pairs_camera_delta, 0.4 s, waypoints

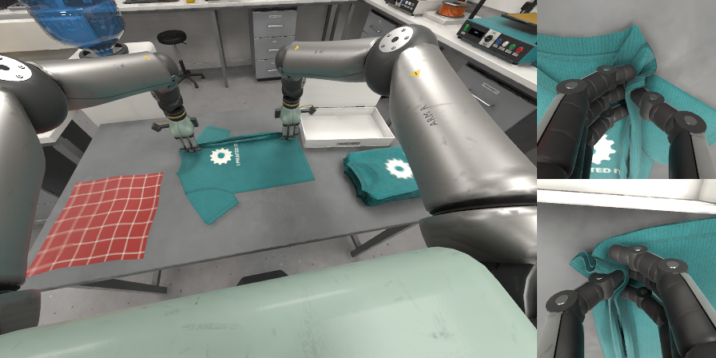R 81 -183 758, 1 56 83, 18 81 -56, 3, tips 0 -12 144, 23 -7 143, 0 8 147, -23 -2 144. L -302 -127 718, 0 57 82, -17 -81 56, 2, tips 0 12 145, 23 0 145, 0 -7 147, -23 -2 146. Base. Head -10 55. Camera 1317, 0 -57 -82

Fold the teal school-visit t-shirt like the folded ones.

R: position x=+3 y=-5 z=-18 rotation rx=-0.1 ry=+0.2 rz=+0.0 grip=-3 thumb thumb_x=+0 thumb_y=+23 thumb_z=-12 index index_x=+0 index_y=-5 index_z=-3 middle middle_x=+0 middle_y=-16 middle_z=-7 ring ring_x=+0 ring_y=-5 ring_z=-3 | L: position x=+0 y=-5 z=-19 rotation rx=-0.1 ry=-0.1 rz=+0.0 grip=-2 thumb thumb_x=+0 thumb_y=-25 thumb_z=-13 index index_x=+0 index_y=+8 index_z=-4 middle middle_x=+0 middle_y=+16 middle_z=-7 ring ring_x=+0 ring_y=+11 ring_z=-5 | base forward=+0 left=+0 turn_left=+0.0
